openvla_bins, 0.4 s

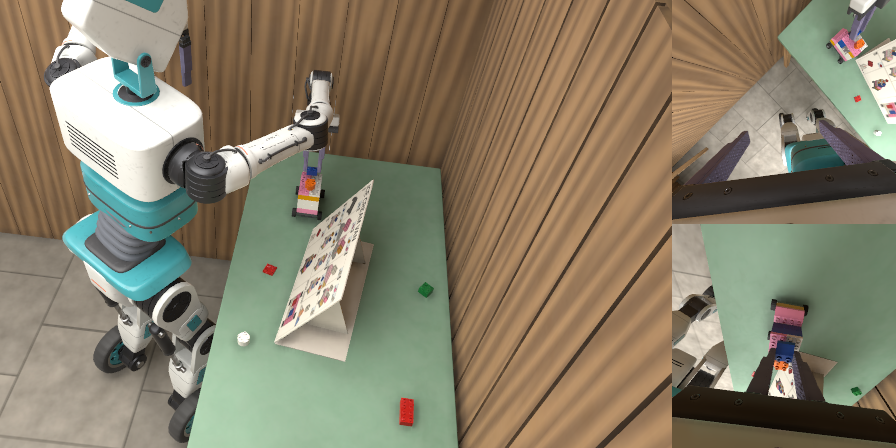R -71 -172 1895, -11 91 39, 99 10 4, 30. L -440 -407 1648, -11 67 73, 78 52 -36, 128. Base. Camera 2182, 11 -67 -74

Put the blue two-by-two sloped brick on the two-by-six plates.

127 135 136 128 128 128 1 128 128 128 128 128 128 255 128 128 128
